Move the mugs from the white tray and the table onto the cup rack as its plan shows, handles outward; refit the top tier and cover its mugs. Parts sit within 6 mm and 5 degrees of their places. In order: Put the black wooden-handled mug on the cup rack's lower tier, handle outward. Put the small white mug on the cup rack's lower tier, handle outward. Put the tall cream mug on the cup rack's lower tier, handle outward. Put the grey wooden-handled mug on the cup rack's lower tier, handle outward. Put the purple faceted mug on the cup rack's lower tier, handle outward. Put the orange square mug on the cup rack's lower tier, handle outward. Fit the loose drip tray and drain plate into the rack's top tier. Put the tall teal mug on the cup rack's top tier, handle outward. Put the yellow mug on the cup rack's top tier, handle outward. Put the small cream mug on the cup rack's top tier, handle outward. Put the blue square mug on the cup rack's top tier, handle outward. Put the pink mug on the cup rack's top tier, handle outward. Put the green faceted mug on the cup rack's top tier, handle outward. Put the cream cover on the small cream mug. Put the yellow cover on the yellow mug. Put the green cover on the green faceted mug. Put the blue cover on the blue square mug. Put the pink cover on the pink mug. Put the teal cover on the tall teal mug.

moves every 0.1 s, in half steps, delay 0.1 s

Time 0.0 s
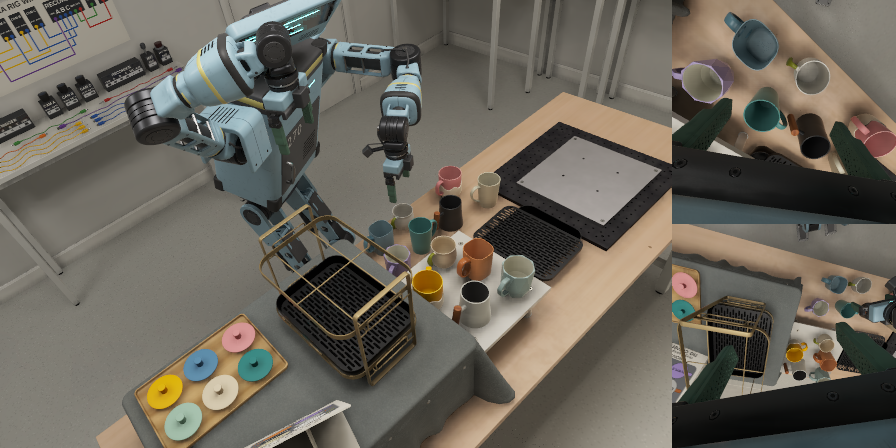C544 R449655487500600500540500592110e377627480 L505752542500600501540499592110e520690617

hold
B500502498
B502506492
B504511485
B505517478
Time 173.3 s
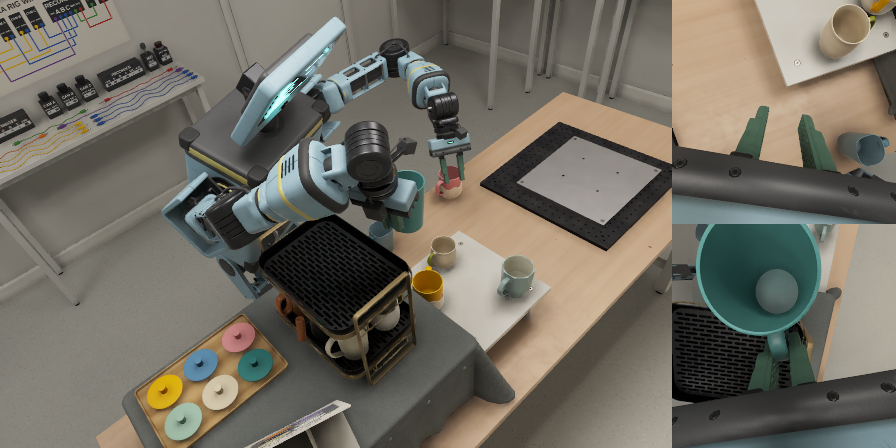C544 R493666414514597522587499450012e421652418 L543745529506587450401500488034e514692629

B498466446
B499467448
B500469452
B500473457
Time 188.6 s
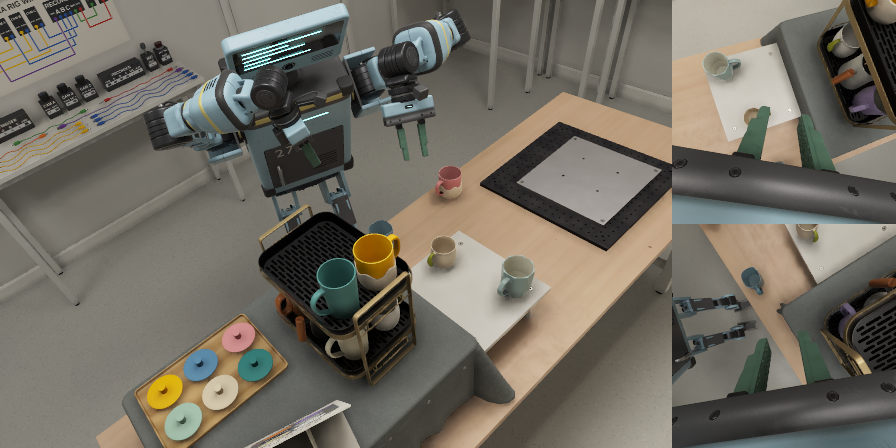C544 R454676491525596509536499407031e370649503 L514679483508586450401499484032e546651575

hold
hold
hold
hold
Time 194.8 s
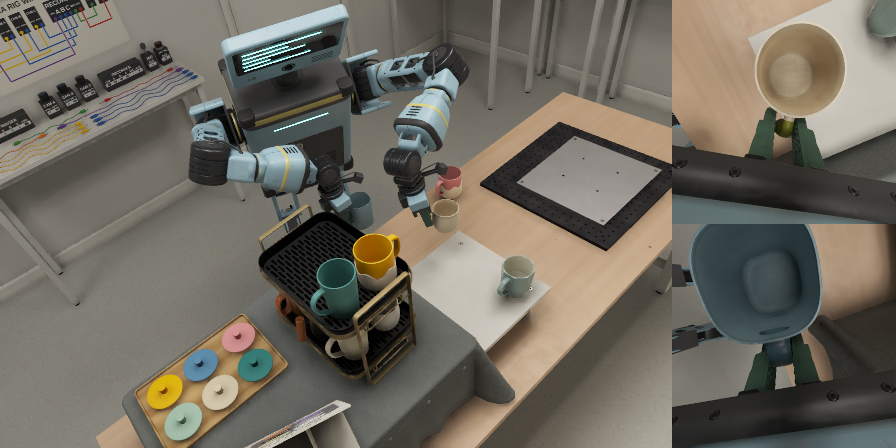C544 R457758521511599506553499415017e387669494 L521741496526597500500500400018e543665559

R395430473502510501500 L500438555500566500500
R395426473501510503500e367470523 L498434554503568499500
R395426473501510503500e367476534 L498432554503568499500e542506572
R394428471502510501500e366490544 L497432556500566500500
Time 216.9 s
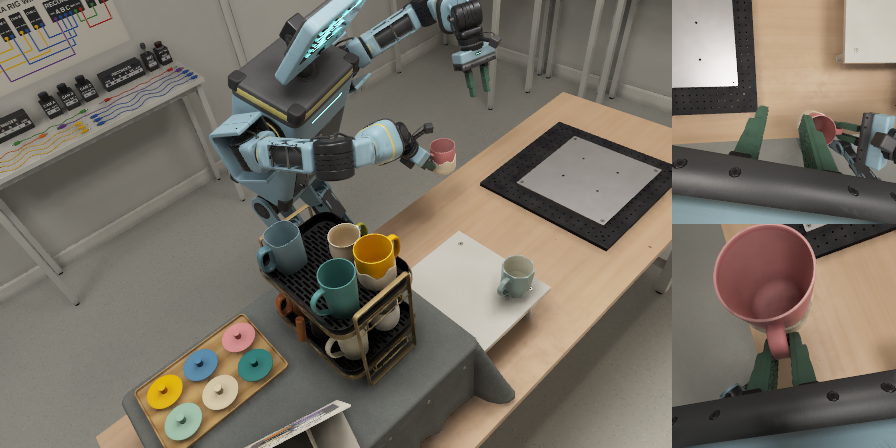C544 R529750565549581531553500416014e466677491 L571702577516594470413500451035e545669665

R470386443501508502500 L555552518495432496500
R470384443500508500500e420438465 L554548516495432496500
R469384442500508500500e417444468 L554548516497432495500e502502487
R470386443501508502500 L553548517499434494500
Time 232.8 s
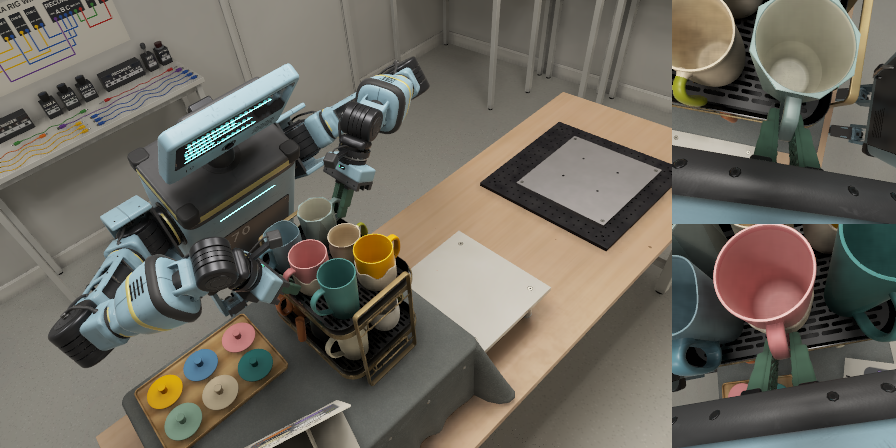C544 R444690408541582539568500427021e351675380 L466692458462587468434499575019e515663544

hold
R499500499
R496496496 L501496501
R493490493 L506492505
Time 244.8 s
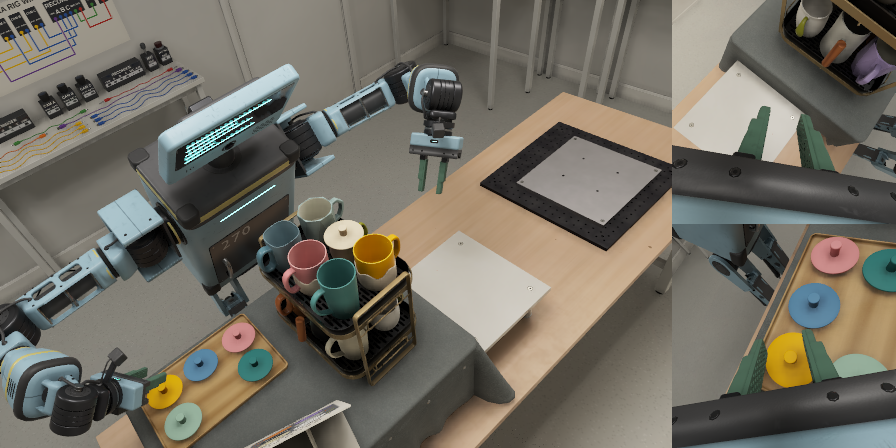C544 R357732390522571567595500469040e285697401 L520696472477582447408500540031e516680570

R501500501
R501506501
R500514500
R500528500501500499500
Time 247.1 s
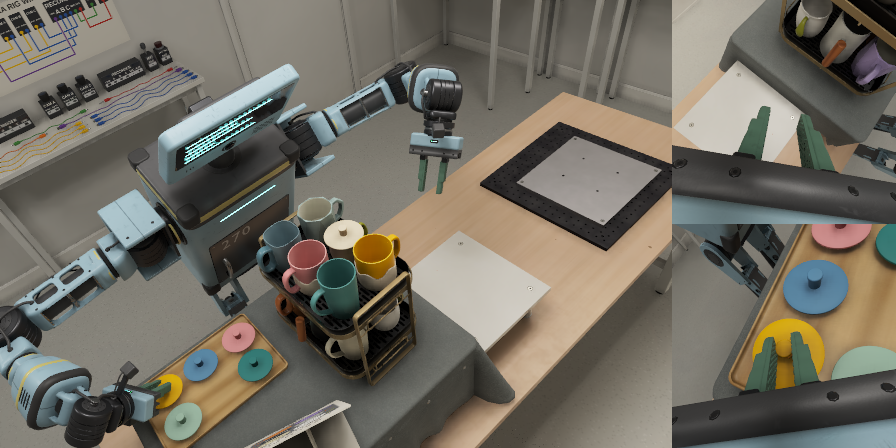C544 R357744390522570568595500469017e286698401 L520696472477582447408500540031e516680570

R513442501500502500500
R526420504500506500500
R539404508500508500500
R554394511500510500500
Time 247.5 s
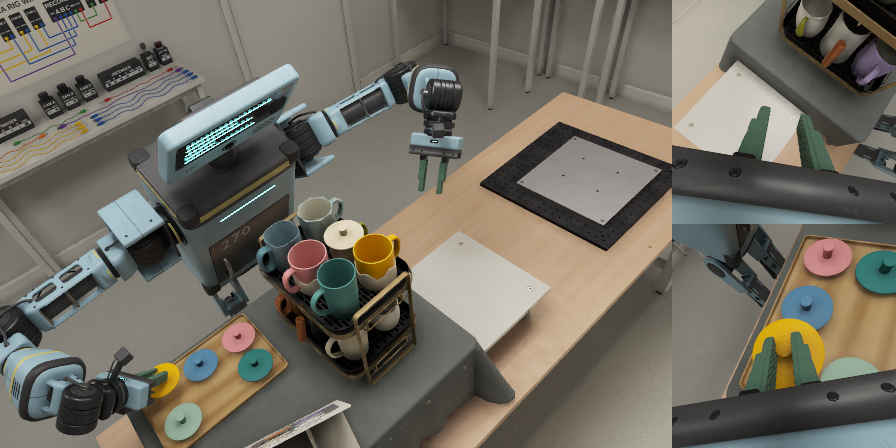C544 R361730390524571567594500466017e286697400 L520696472477582447408500540031e516680570

R564392512500512500500
R570390512501514499500
R572390513501514499500
R573394514500514500500e564478458
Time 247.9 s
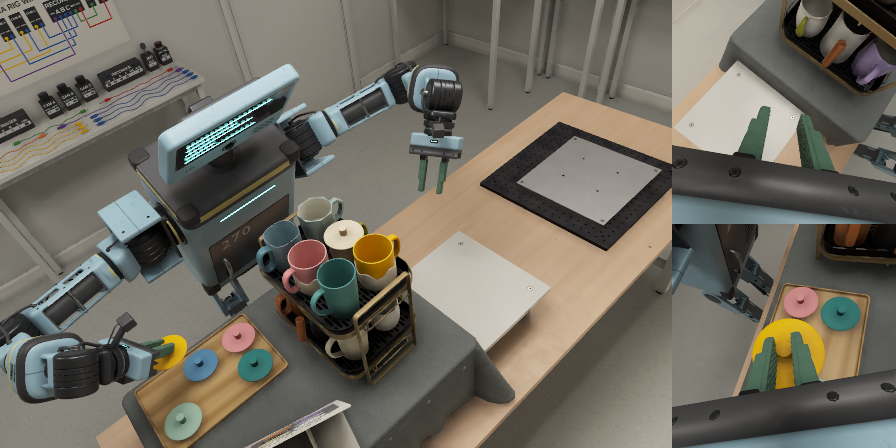C544 R375706393530571564591500458017e294696393 L520696472477582448408500540031e516679570

R576398517500514500500e570468461
R585404519501512499500
R592414523501510499500
R599418527500510500500
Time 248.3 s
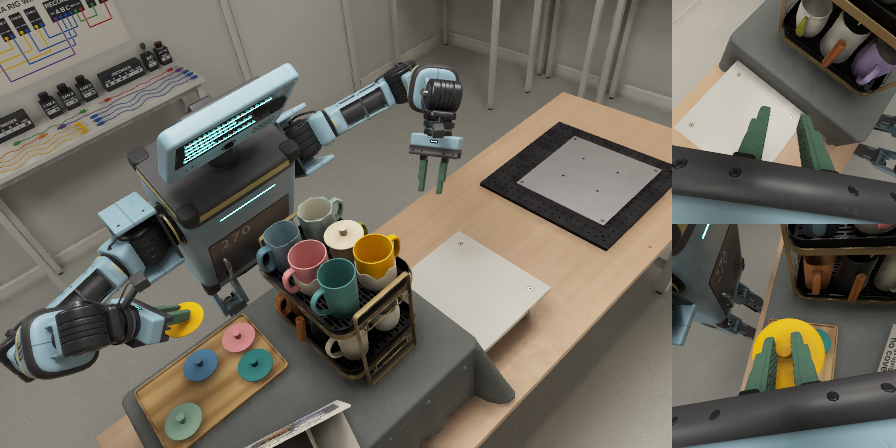C544 R392684397535571562587500450017e310691384 L520696472477582448408500540031e516679570

R602424530500510500500
R605430529501512499500e593446489
R608436529501512499500
R612450528499514499500
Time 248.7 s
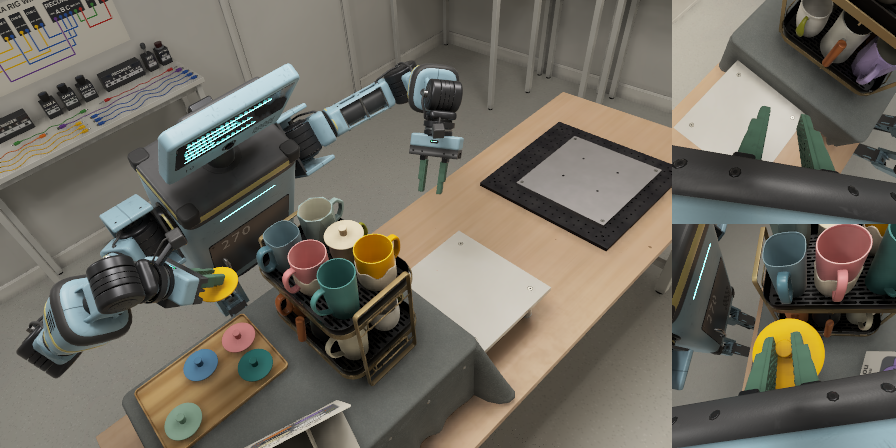C544 R414668403539570559583501444017e332681379 L520697472477582448408500540031e516679570

R619466526499518499500
R625478523500522500500
R627488522500522500500
R629496521500524497500e582468525
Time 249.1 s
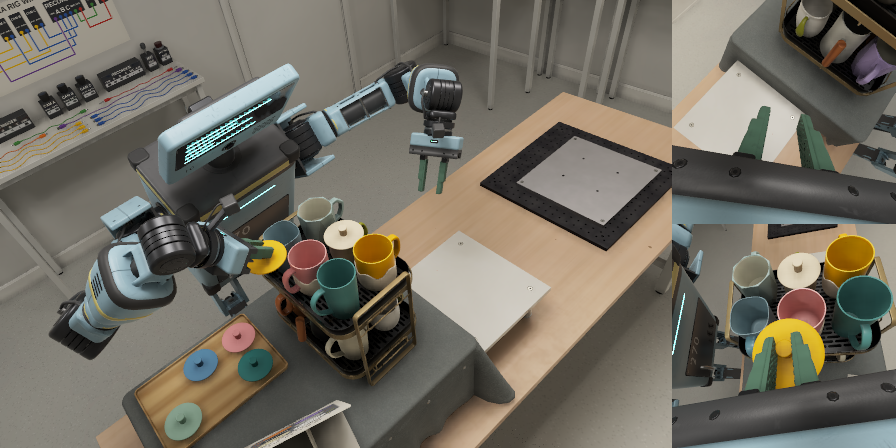C544 R440660409546571554575502433017e353671381 L520696472477582448408500540031e516679570

R630498519500524497500e581468532
R629496518499524499500
R627498520499524499500
R611508516499522499500
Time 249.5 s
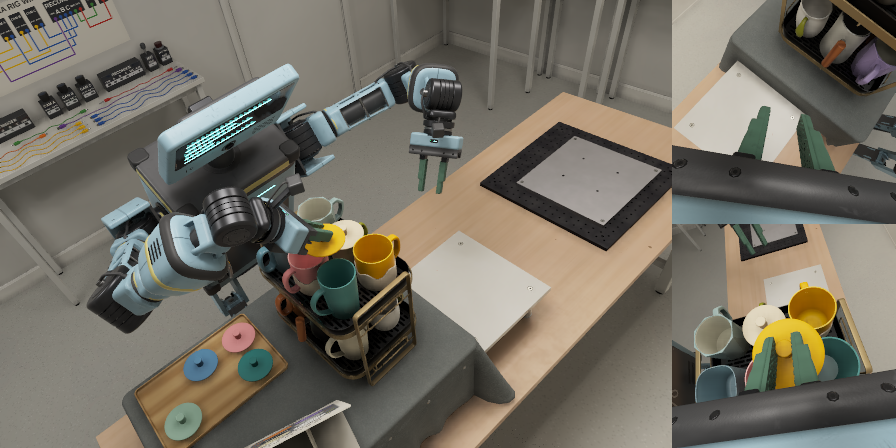C544 R471659414555571544561502420017e377663391 L520696472477582448408500540031e516679570

R593518513500518497500
R561526506500512497500
R536532502499508499500
R515528498
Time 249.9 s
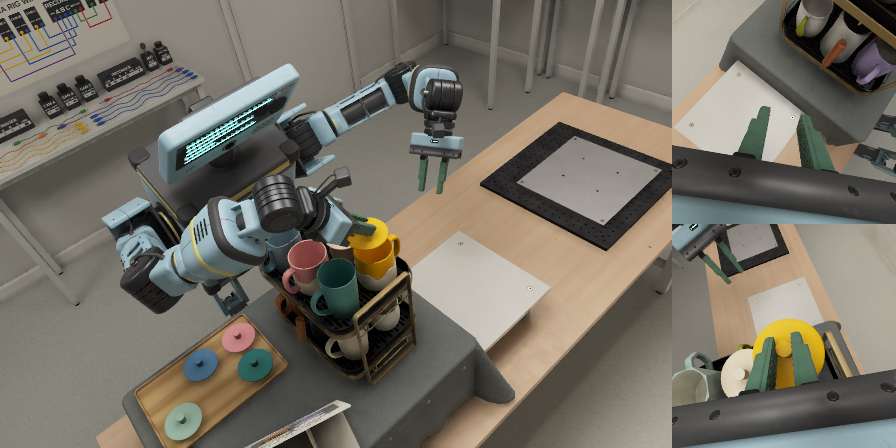C544 R486663417560570539553502415017e386662397 L520696472477582448408500540031e516679570

R504520498
R500510497
R499504499
hold
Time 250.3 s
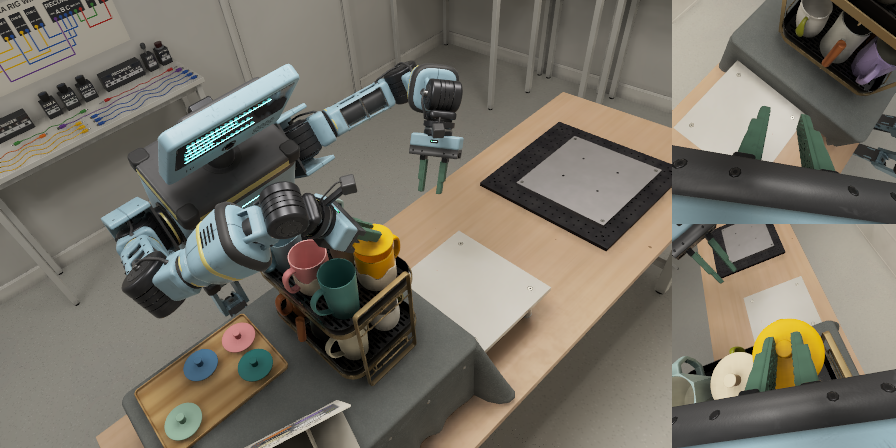C544 R487666417560570538552501415017e386664396 L520696472477582447408500540031e516679570

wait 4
R500500497
hold
hold
hold
R501506501
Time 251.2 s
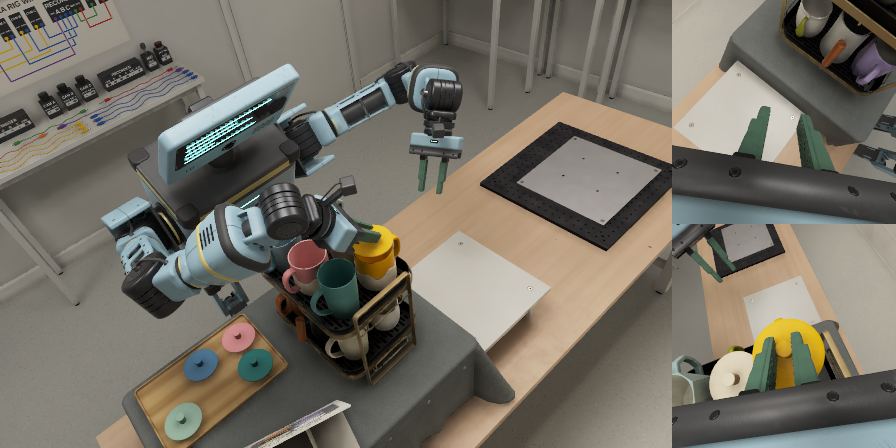C544 R487667416560570538552501415017e386665396 L520696472477582447408500540031e516679570

R501512501
R501518499
R500520500501500499500
R500516500
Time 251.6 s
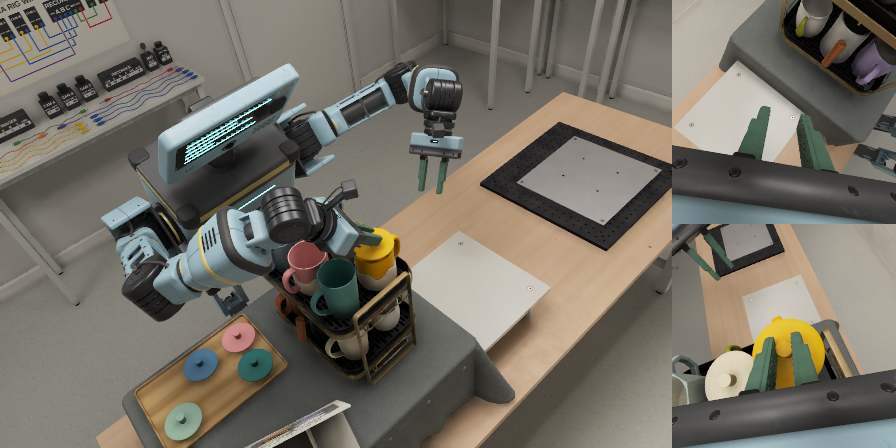C544 R487670416561570538552501415017e385667394 L520696472477582447408500540031e516679570

R500510500
hold
hold
R500500500
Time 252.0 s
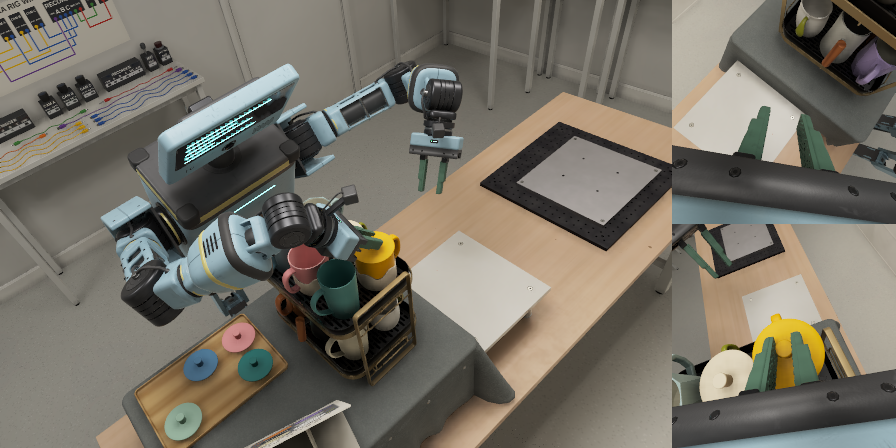C544 R487671416561570538552501415017e385667393 L520696472477582447408500540031e516679570

hold
R500500500500500500517
hold
hold
hold
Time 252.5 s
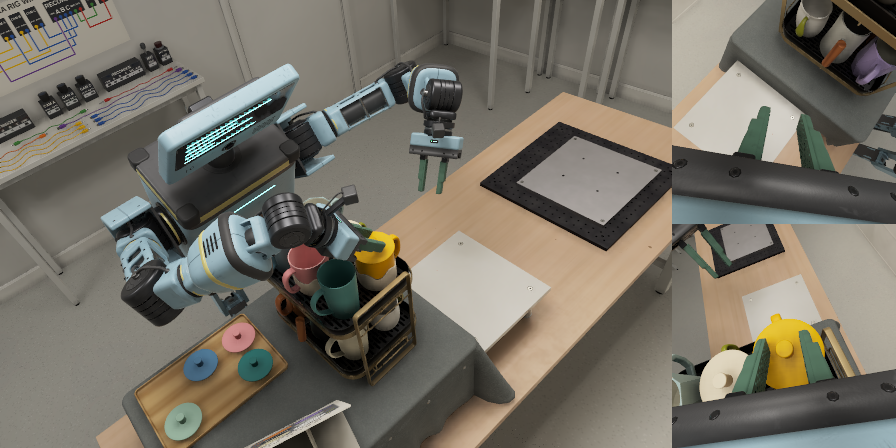C544 R487671416561570538552501415034e385667393 L520696472477582447408500540031e516679570

hold
R499494499
R497486497
R490470496
R481458491
R462454482499498501500
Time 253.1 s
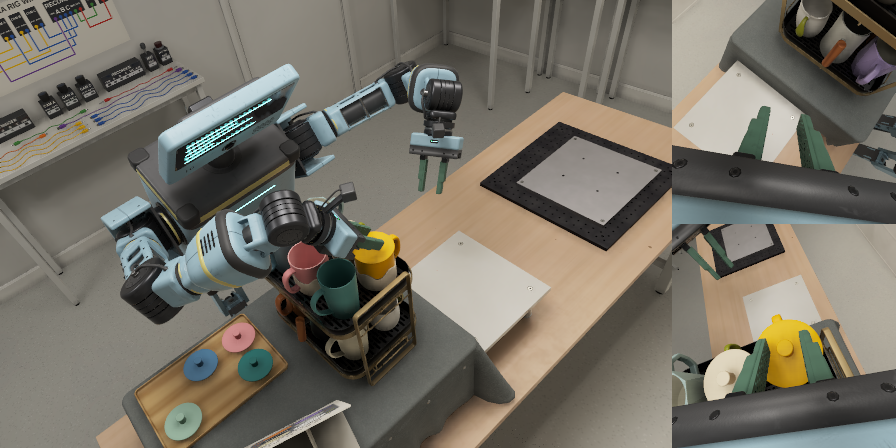C544 R486668416561570538552501415034e385666394 L520696472477582448408500540031e516679570

R440462474497496503500
R414480464497492503500
R397500459499490504503
R385514454499490504500e410518457
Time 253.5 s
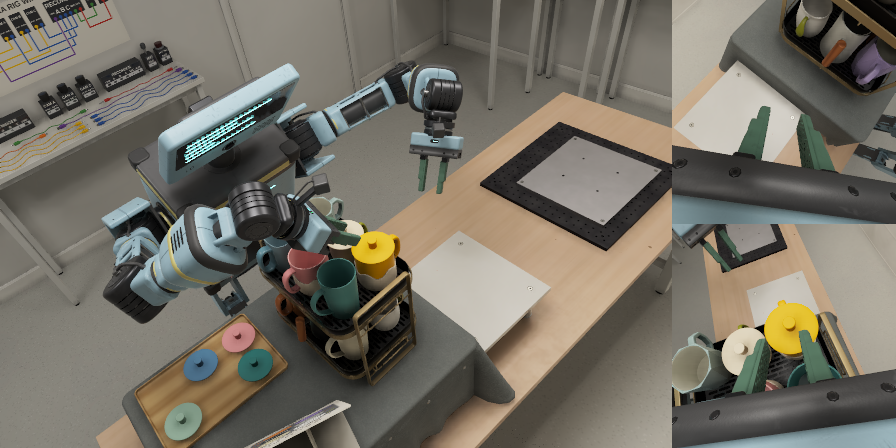C544 R474661411559571539555500416034e377663391 L520696472477582447408500540031e516679570

R381520453497488506500e404520463
R378522453498488506500
R378524453498488506500
R384534456498488506500
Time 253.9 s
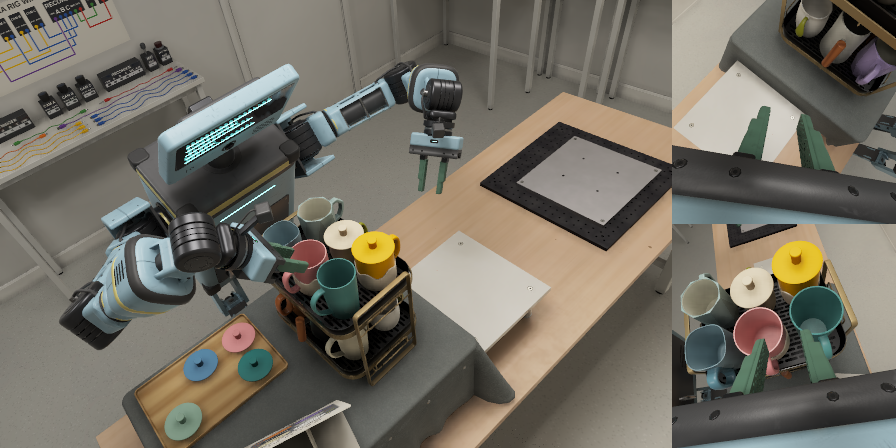C544 R448664401553574542561500421037e357668383 L520696472477582447408500540031e516679570

R390546458496488504500
R399562460496488504500
R404578463498490506500
R413590465498492506500e414548504
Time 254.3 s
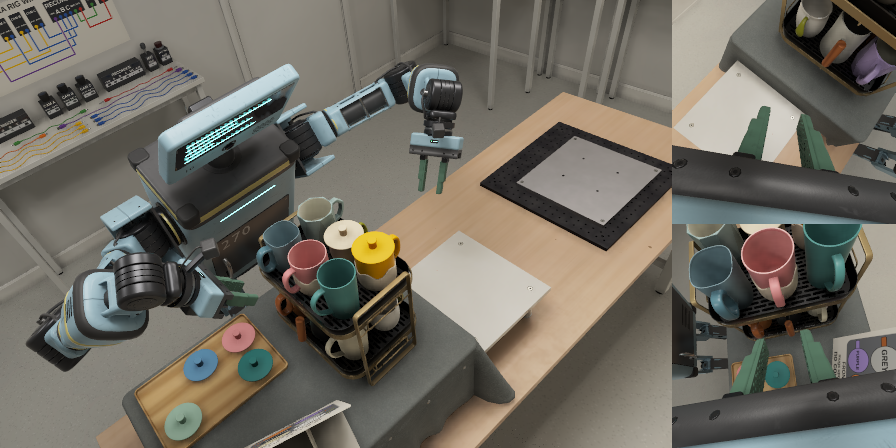C544 R424674391548576543567500426037e337677379 L520696472477582447408500540031e516680570

R416594468497492503500e413544511
R416596468497490503500
R416596468499490504503
R416596468497492503500
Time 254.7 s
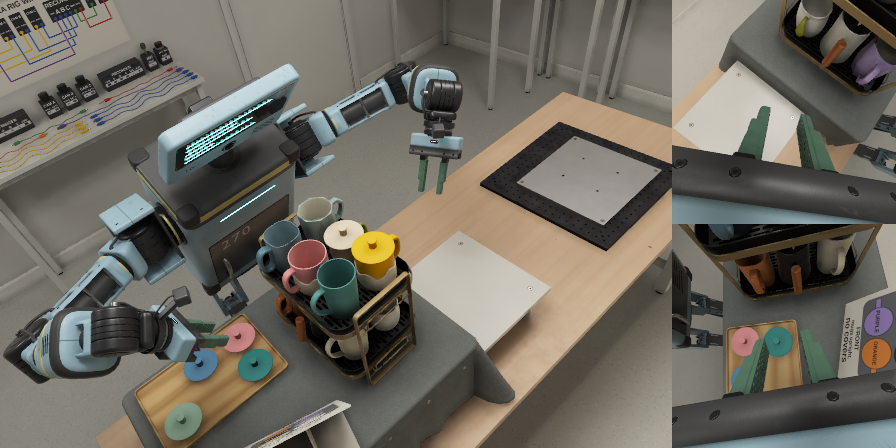C544 R406694384543578544572500430037e318688381 L520697472477582448408500540031e516680570

R419596468497492503500
R417594469496492504500
R417594469496492504500
R426584472497492503500
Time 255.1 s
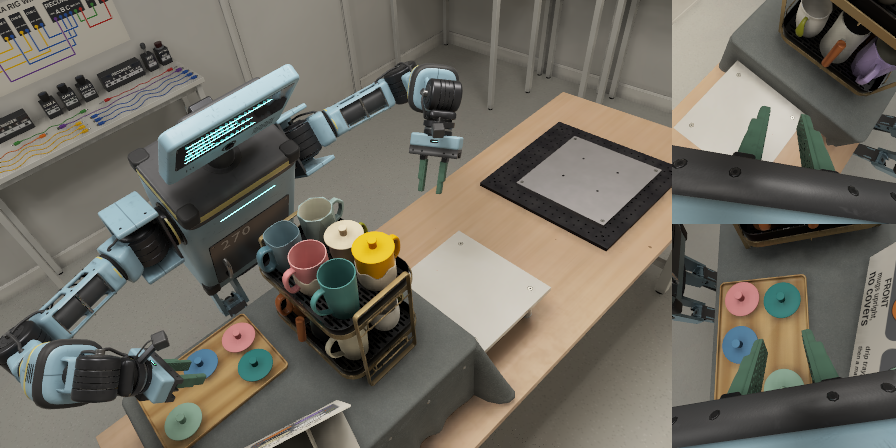C544 R388715377539580545576500435040e303696388 L520696472477582447408500540031e516680570

R436572475497494503500
R457550483
R472530489499498501500
R488514495
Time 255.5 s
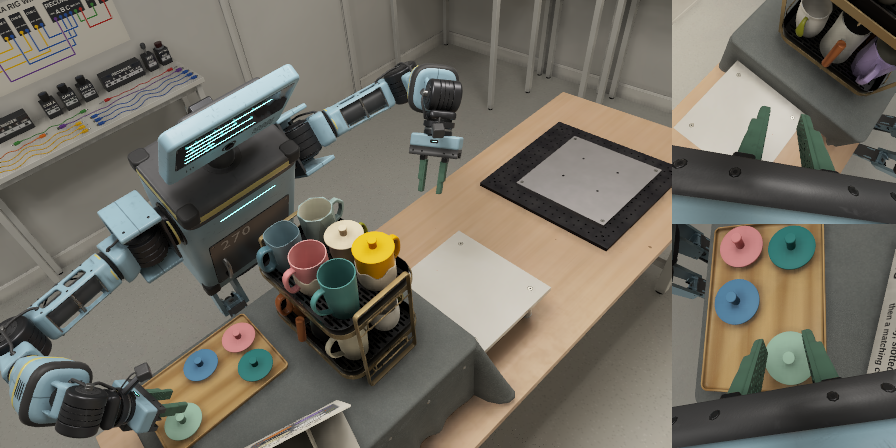C544 R374731372536582545578500438040e294698393 L520696472477582447408500540031e516680570

hold
hold
hold
hold
R500508500
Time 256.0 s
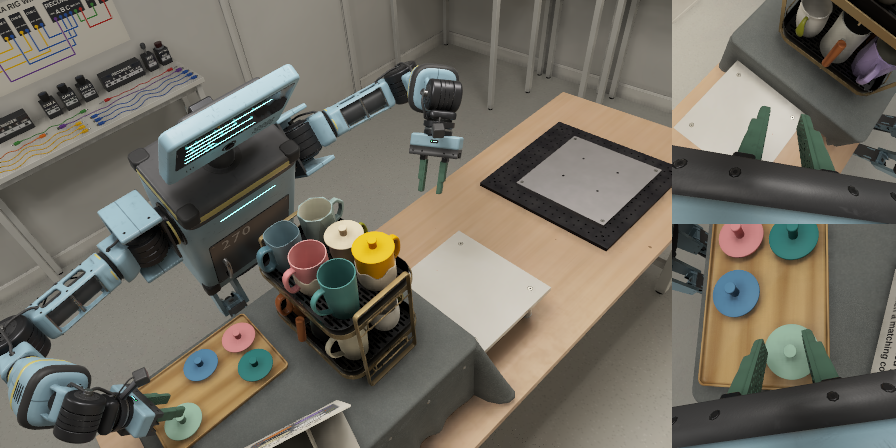C544 R373732371535582545579500438040e294698394 L520696472477582447408500540031e516680570

R501520499
R501534499
R501542499
R500540500
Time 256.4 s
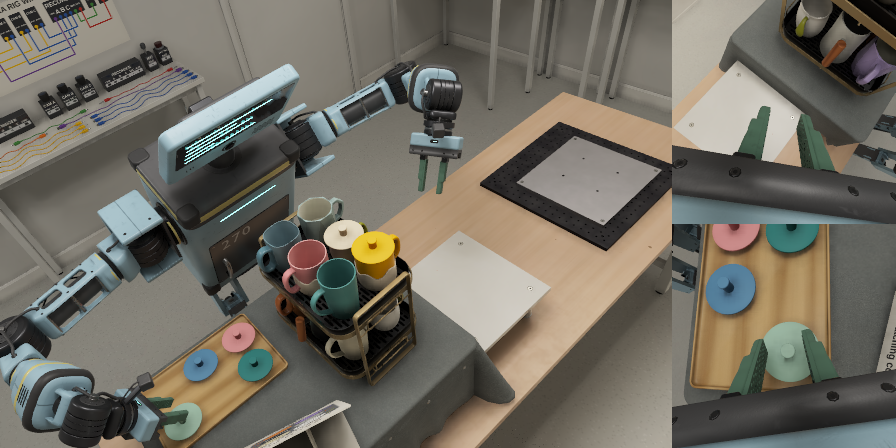C544 R373738371535582545579500438040e294699394 L520696472477582447408500540031e516680570

R500534500
R500524500
R500514500
R500506500
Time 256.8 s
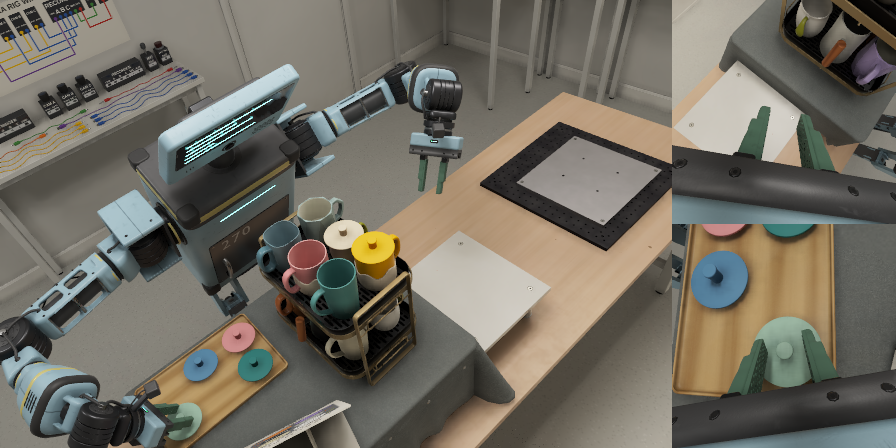C544 R373744371535582545579500438040e293700394 L520696472477582447408500540031e516680570

hold
hold
R500500500500500500460
hold
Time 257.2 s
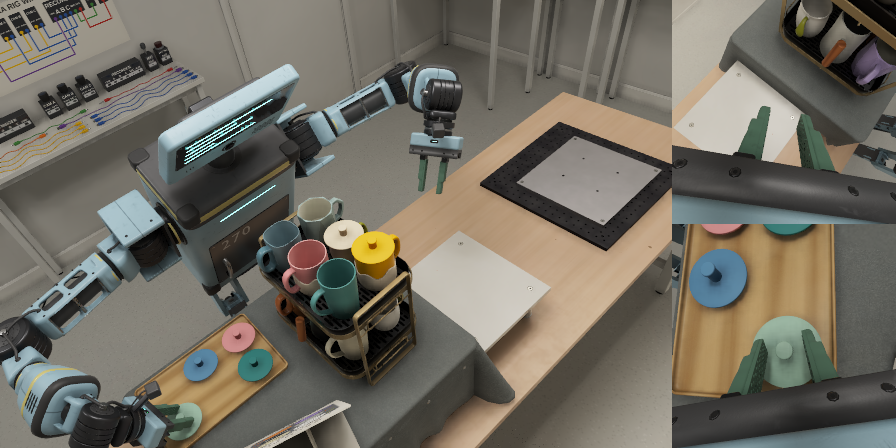C544 R373745371535582545579500438038e293700394 L520696472477582447408500540031e516680570

hold
hold
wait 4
R500494500
R500484500
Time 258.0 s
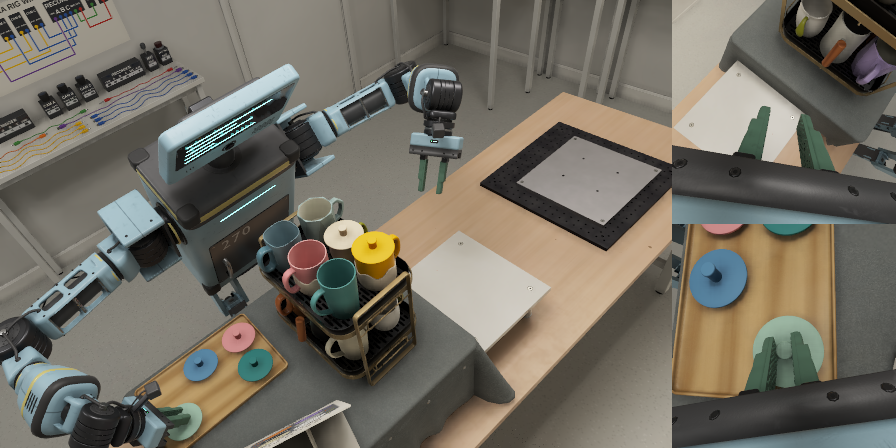C544 R373745371535582545579500438017e293700394 L520696472477582447408500540031e516680570

R503462505
R506442514
R514422529
R524412545
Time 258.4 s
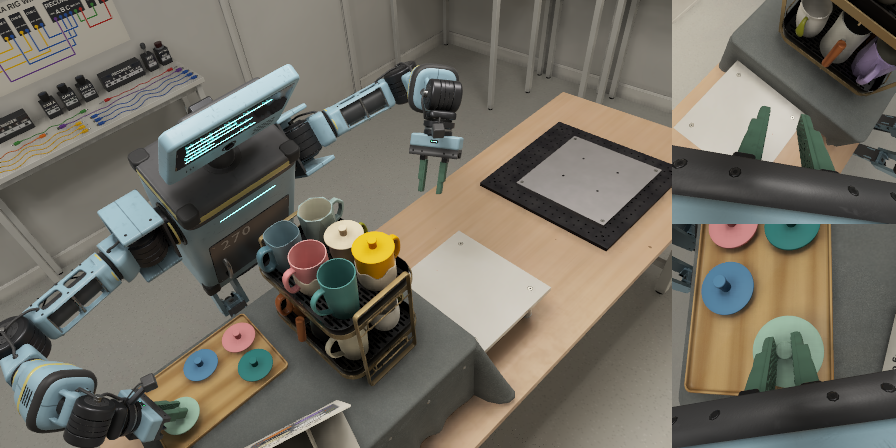C544 R374737372535582545579500438017e293699394 L520696472477582448408500540031e516680570

R532406561e507482493
R537404573e515480489
R540404578e519478485
R540406581e527480481
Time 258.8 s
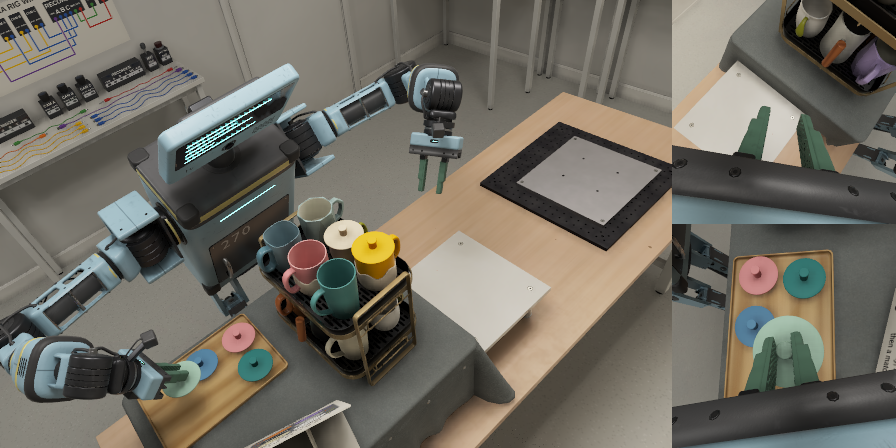C544 R380717385535582545579500438017e295695393 L520696472477582447408500540031e516679570

R540404581
R540406581
R540406581
R543406581500502500500
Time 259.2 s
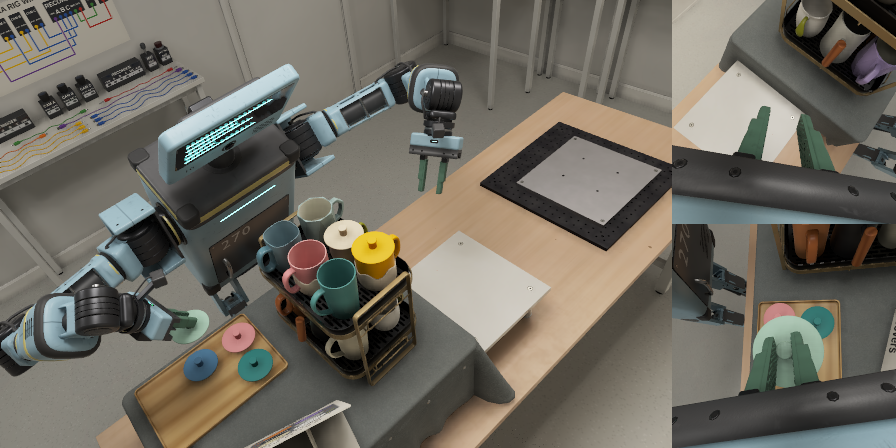C544 R388697403535582545579500439017e304690387 L520696472477582448408500540031e516680570

R544408580
R547412579e576440484
R558424573e580436491
R575438567e591434498
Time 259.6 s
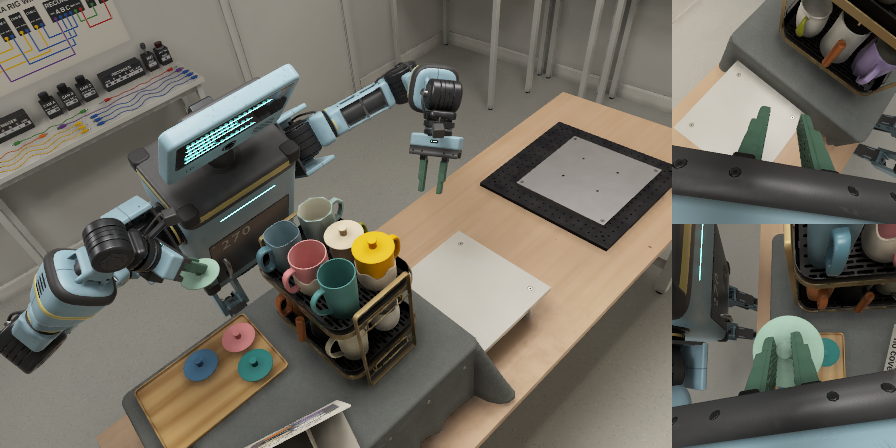C544 R398677421535583545578500438017e320679382 L520696472477582448408500540031e516679570

R594454560
R608468553
R615478549
R619480547
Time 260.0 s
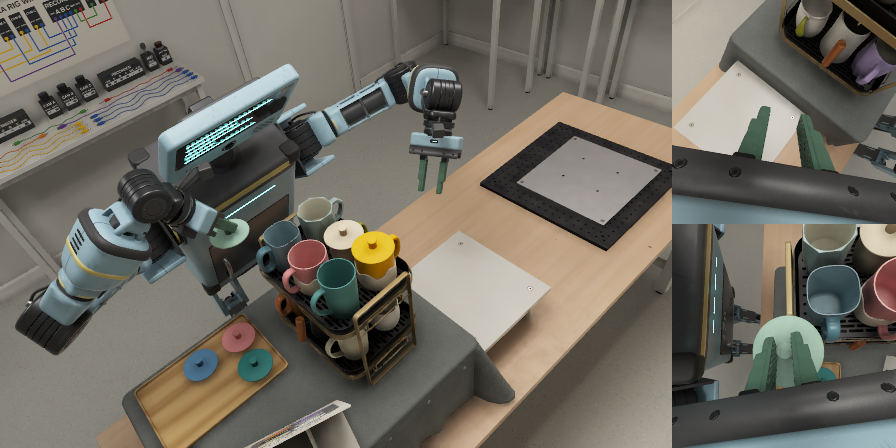C544 R417666434534583545579501438017e342666383 L520696472477582448408500540031e516680570

R620482546499502499500e605460535
R619484544e600460544
R606492541e586474542
R588504533
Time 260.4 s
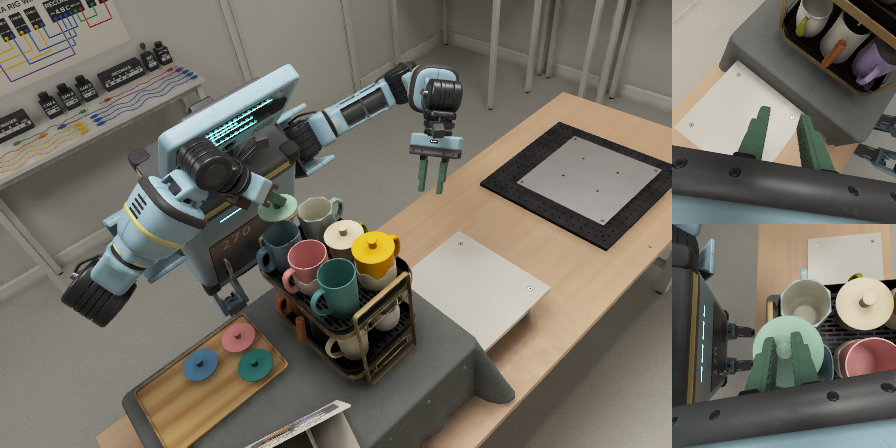C544 R442662444534583545579501438017e366657390 L520696472477582448408500540031e516679570

R559520521
R533524511
R514524502
R504520498
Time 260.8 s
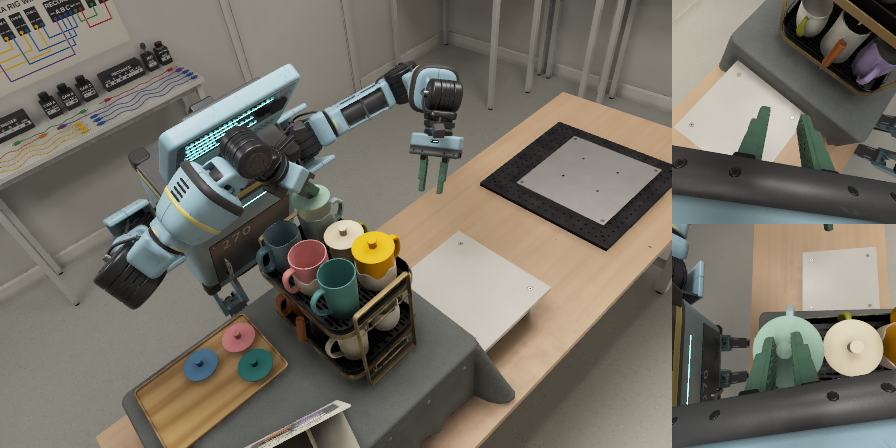C544 R456664450535583545578501438017e377656395 L520696472477582448408500540031e516680570

hold
hold
R499500499
hold
R500502500
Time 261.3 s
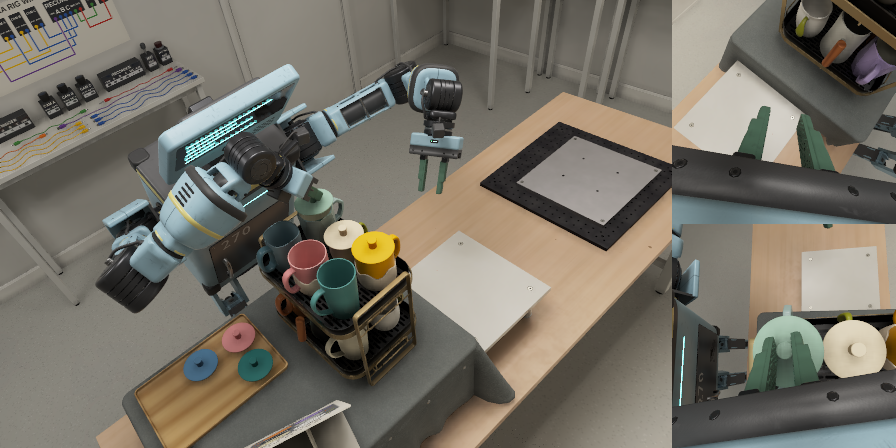C544 R457667450535582545578501438017e377658395 L520696472477582447408500540031e516680570

R499506501
R499512501
R497518500
R497520500
